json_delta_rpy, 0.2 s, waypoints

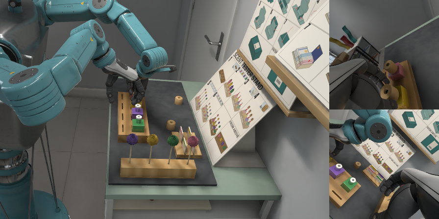R 420 -201 213, 0 0 -100, 100 6 0, 50, tips 15 14 124, 24 79 125, 7 79 125. L 482 37 100, 0 1 -100, 47 -88 -1, 35, tips 16 -21 125, 24 -72 126, 6 -72 125. Base. Camera 376 -1062 715, 17 84 -52, 98 -12 13

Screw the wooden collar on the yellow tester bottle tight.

{"right": {"position": {"x": 0.9, "y": 1.3, "z": -0.5}, "grip": 0.53, "thumb": {"thumb_x": 0.1, "thumb_y": 0.1, "thumb_z": 0.0}, "index": {"index_x": 0.0, "index_y": 0.1, "index_z": 0.0}, "middle": {"middle_x": 0.0, "middle_y": 0.1, "middle_z": 0.0}}, "left": {"position": {"x": 1.4, "y": 0.2, "z": 1.4}, "rotation": {"roll": -0.2, "pitch": -0.1, "yaw": 3.6}, "thumb": {"thumb_x": -0.1, "thumb_y": -0.1, "thumb_z": 0.0}, "middle": {"middle_x": 0.0, "middle_y": -0.4, "middle_z": 0.0}}}
